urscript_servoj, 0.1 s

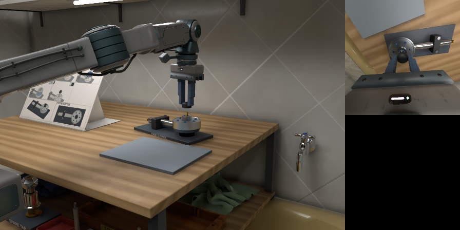R joints 40 75 81 42 108 -95 -161, 713 -229 126, 0 2 -100, 30 95 2, 31. Torso joints 503. Base. Camera -238 -764 329, 83 51 -22, 52 -85 -2
servoj([0.6998, 1.3064, 1.4139, 0.7392, 1.8839, -1.6663, -2.8020])
rq_move(183)
set_torso([0.503])
set_base([0.000, 0.000, 0.0000])

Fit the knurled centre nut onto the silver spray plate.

servoj([0.7055, 1.3096, 1.4132, 0.7491, 1.8833, -1.6606, -2.7981])
rq_move(204)
set_base([0.000, 0.000, 0.0001])
